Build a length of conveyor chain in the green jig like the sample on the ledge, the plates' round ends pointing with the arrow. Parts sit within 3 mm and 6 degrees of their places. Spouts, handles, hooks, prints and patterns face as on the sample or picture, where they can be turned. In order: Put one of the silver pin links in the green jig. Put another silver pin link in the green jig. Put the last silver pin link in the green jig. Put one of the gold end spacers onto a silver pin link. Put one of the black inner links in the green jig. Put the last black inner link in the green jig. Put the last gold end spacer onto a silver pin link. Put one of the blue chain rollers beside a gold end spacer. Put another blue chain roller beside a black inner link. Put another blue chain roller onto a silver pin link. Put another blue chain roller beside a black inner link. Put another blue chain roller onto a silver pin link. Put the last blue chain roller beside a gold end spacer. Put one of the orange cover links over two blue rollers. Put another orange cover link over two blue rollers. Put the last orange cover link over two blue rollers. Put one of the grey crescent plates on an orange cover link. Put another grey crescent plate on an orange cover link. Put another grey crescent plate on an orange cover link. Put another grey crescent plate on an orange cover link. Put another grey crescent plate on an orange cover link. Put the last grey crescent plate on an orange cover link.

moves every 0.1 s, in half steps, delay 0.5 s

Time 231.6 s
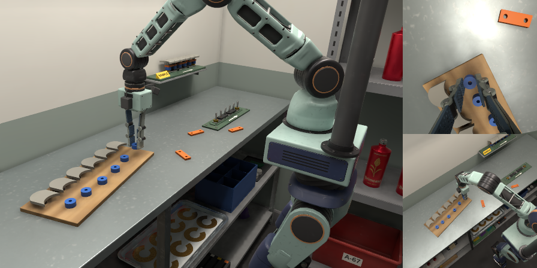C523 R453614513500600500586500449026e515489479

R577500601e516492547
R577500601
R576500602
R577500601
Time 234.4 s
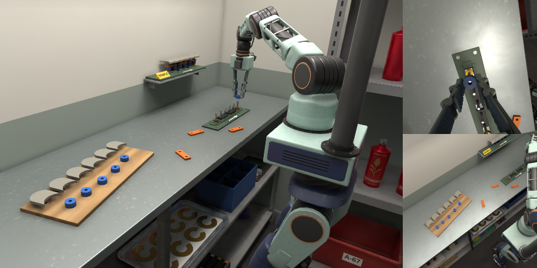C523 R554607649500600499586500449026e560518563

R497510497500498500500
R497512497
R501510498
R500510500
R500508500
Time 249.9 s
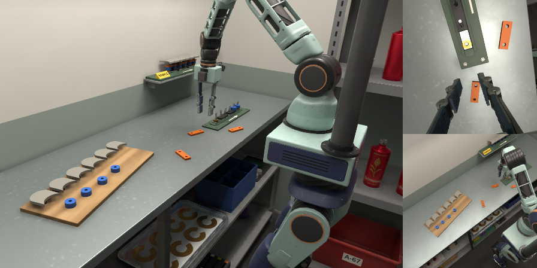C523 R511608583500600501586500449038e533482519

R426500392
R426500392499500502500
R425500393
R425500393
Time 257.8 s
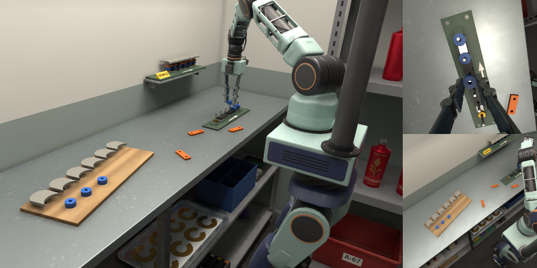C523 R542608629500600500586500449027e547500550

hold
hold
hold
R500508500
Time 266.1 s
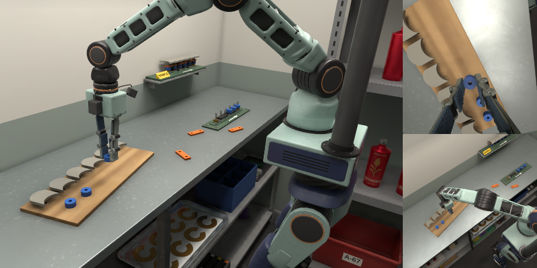C523 R443605470499600500586501449025e518491454

R569500607
R569500607e513484547
R569500607e512488549
R569500607e512490551
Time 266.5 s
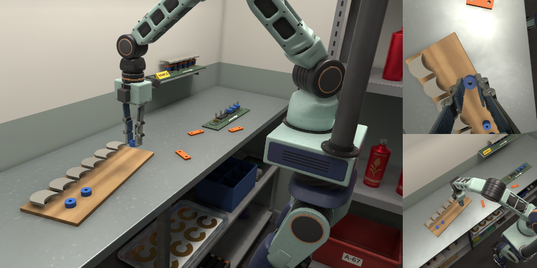C523 R460603497500600500586500449025e524480468

R567500607
R569500607
R569500607
R569500607
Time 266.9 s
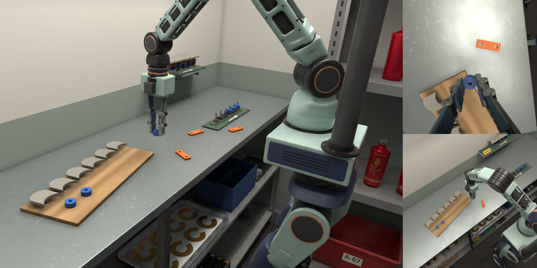C523 R473603517500600500586500449025e527476476

R569500607
R568500606
R568500609
R569500607
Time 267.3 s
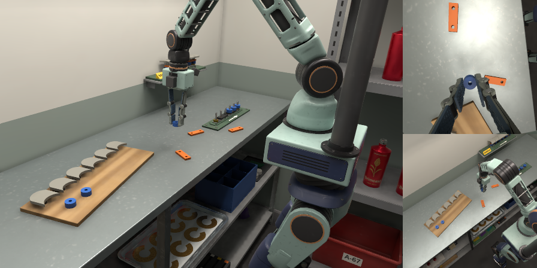C523 R490603544500600500586500449025e530474492

R571500609
R568500609
R568500609
R569500607
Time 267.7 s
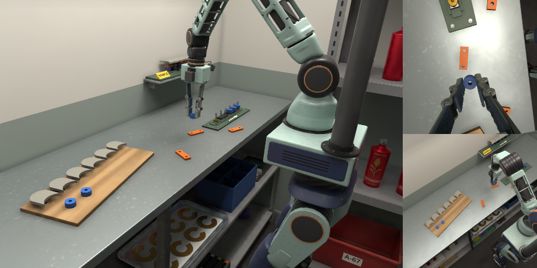C523 R502603565500600499586500449025e532475503

R569498607
R563498599
R556502589
R543512567
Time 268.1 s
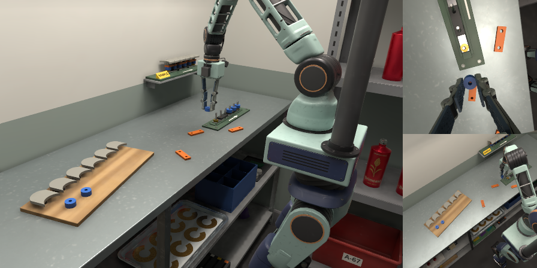C523 R517603589500600499586499449025e535480518

R530522546
R515524523
R504518508
R499510502
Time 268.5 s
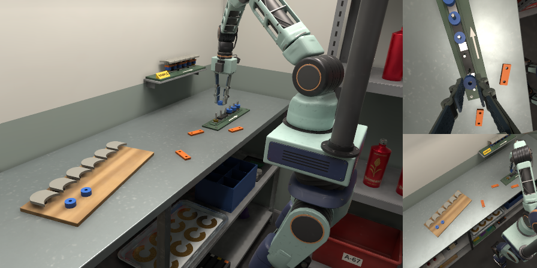C523 R532603611500600499586499449025e540488534

hold
hold
hold
R500502500
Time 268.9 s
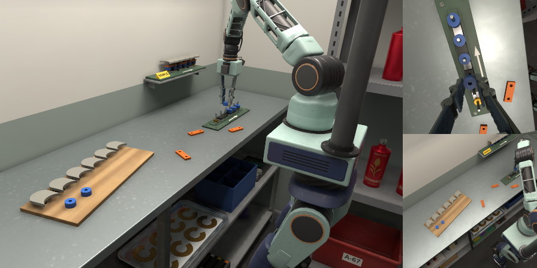C523 R537608620500600499586499449025e543495543

R500504500
R500508500
R500510500
R500510500
R500508497
R500506500
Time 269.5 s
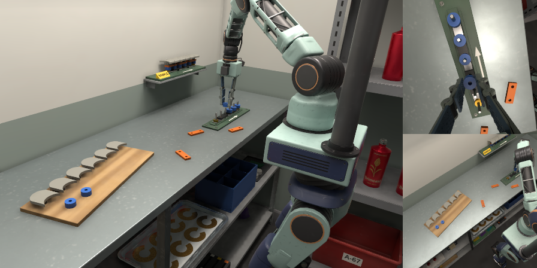C523 R537609620500600500586500449025e543495543

hold
R500500500
hold
R500502500
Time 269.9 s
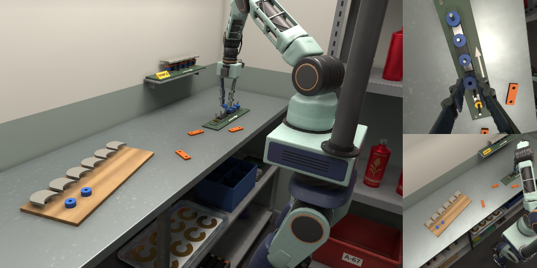C523 R537610620500600500586500449025e543496544

R500510500
R500518500
R500526500
R500530500
R500526500
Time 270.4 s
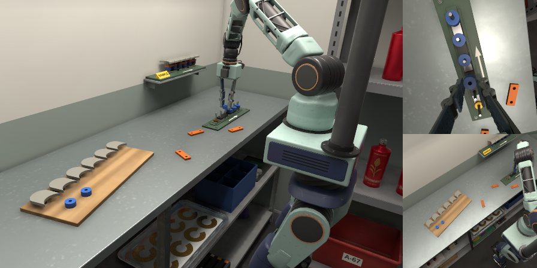C523 R537611620500600500586500449025e543496544

R500516500
R500506500
R500502500500500500510
hold
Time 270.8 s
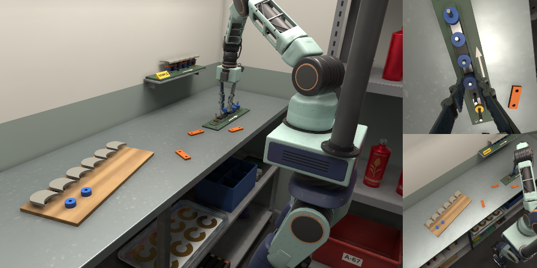C523 R537616620500600500586500449025e542498545

hold
hold
hold
hold
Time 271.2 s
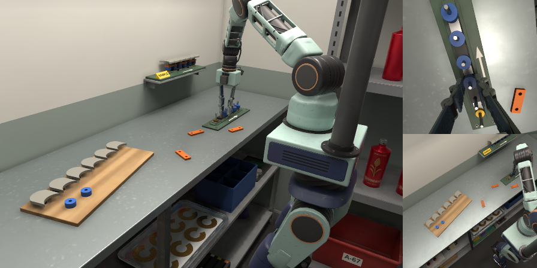C523 R537619620500600500586500449025e542500546

R500484500
R500466497500500500503e494484485
R493452486e493470474
R482450472
R465464445
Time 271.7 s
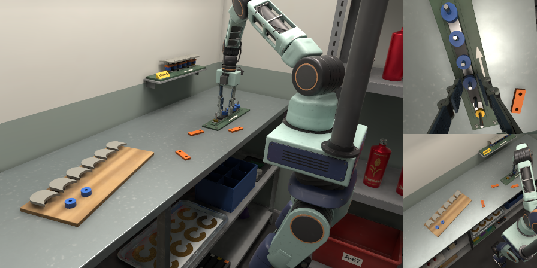C523 R537619620500600500586500449035e542500546

R448486415
R435498397
R430500390
R432500388
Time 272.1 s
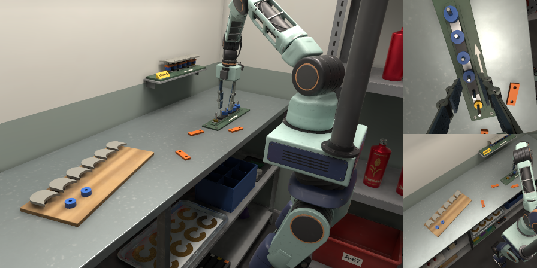C523 R536611618500600500586500449038e541497543

R432500388
R430500390
R430500390
R430502390
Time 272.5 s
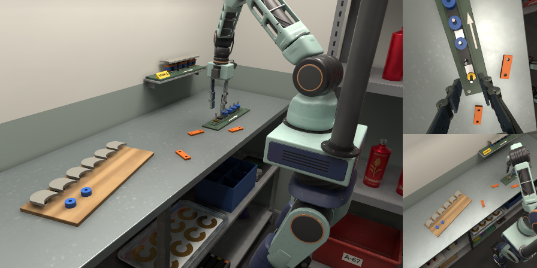C523 R524608599500600500586500449038e537487530

R432502388
R429500389e482490428
R430500390e484494429
R432500391e488498433
